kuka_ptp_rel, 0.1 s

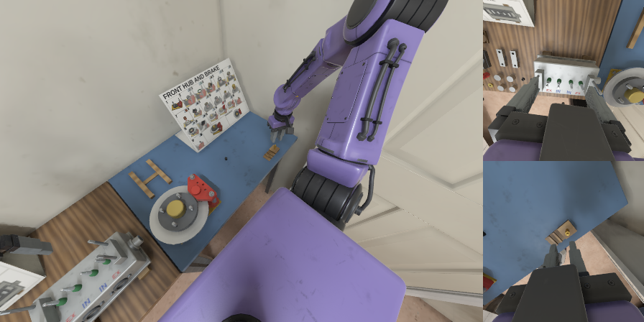R joints 163 34 -39 116 -15 -37 8, 332 -519 105, 0 1 -100, -43 -90 -1, 24. L joints 164 -7 -10 115 28 -60 0, 448 286 245, 0 0 -100, 0 -100 0, 94. Torso joints 756. Base. Head -46 56. Camera 99 -51 660, 39 -40 -83, -72 -70 0

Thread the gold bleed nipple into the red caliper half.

R: PTP_REL {A1 -0.28, A2 0.04, A3 0.01, A4 -0.11, A5 0.20, A6 0.20, A7 -0.30}
